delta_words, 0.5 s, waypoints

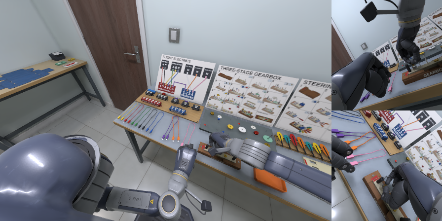R 232 525 264, -3 100 4, -6 -4 100, 0, tips 18 35 106, 19 54 108, 6 44 66, -10 42 59, -21 41 53. L 130 501 234, 39 65 66, -19 75 -63, 0, tips 21 -44 80, 18 -48 125, 6 -43 74, -10 -40 66, -22 -38 60. Base. Camera 570, 0 70 71, 100 0 0

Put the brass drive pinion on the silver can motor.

R left 1 down 2 open 1t499501500i500499500m500500500r500500500l500499501 L right 0t501499501i499499501m500500501r500500500l500500501 B500500500
